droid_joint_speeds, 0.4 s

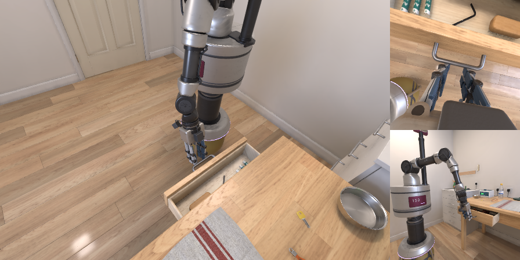R joints -35 72 92 78 18 -131, 416 359 37, -1 35 -93, 100 1 0, 36. Torso joints 56. Camera 746 669 710, -46 -48 -74, -77 63 7

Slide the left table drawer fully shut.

[-0.29, 0.21, -0.56, -0.46, 0.07, 0.81, 0.70, 0.000]
